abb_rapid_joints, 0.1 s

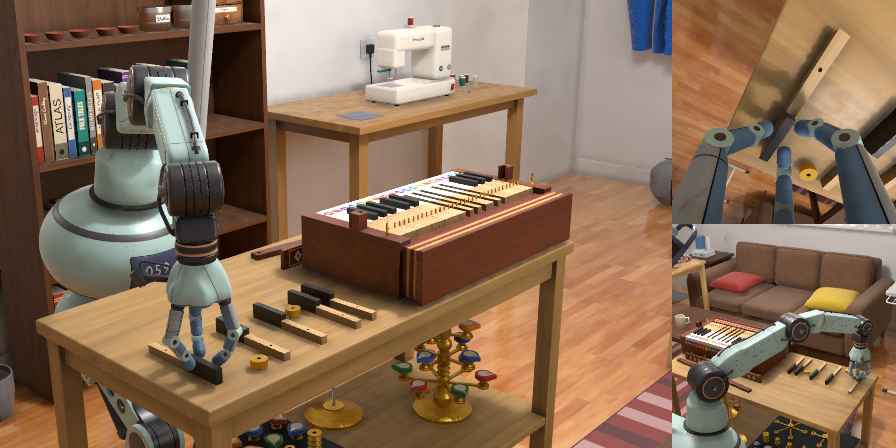R joints 28 58 41 5 71 -120, 582 -324 30, 0 0 -100, -1 100 0, 29, tips 0 -23 146, 20 11 147, -20 11 146. Torso joints 162. Base. Camera 1543 -1056 602, -66 69 -30, 73 69 -1
MoveAbsJ [28.3,57.6,41.2,5.3,71.5,-119.9], vmax, fine, tool0;
g_MoveTo 29.4;
Set_thumb [0.0,-22.8,146.4];
Set_index [19.8,10.9,146.5];
Set_middle [-19.6,11.4,146.3];
Set_torso [161.7];
Set_base [0.0,0.0,0.0];

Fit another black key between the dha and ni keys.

MoveAbsJ [28.2,57.7,41.5,5.4,71.0,-119.9], vmax, fine, tool0;
Set_index [19.1,11.0,146.7];
Set_middle [-19.6,11.5,146.3];
Set_base [0.1,0.0,0.0];
